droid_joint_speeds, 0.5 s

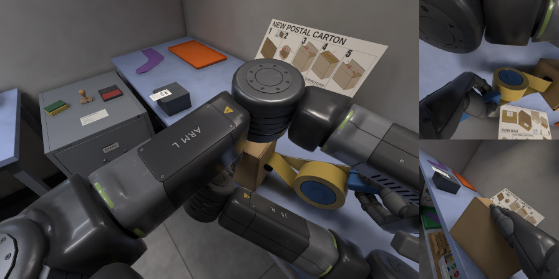R joints 62 -17 -81 96 -7 -91 69, 409 258 888, 43 18 -88, 82 33 47, 29, tips 53 104 75, 27 143 98, 4 153 102, -18 146 97, -40 123 85. L joints 104 -10 -98 87 68 -107 -41, 471 -42 936, 72 65 -25, 10 25 96, 16, tips 16 -29 125, 22 -61 126, 5 -58 124, -13 -52 121, -28 -54 109. Torso joints 215. Base. Head 37 39. Camera 119 50 1305, 54 47 -70, 60 -80 -7

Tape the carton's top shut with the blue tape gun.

[0.00, 0.00, 0.00, 0.00, 0.00, 0.00, 0.00, 0.85, 0.000, 0.000, 0.000, 0.000, 0.006, -0.008, 0.000, 0.000, 0.000, 0.000, -0.002, 0.004, 0.002, -0.002, 0.002, 0.05, 0.01, 0.06, 0.00, 0.04, -0.04, -0.03, 0.99, -0.003, -0.001, 0.000, 0.000, 0.000, 0.000, 0.000, 0.000, 0.000, 0.000, 0.000, 0.000, 0.000, 0.000, 0.000, 0.000, 0.000, 0.000, 0.000, 0.00, 0.00]
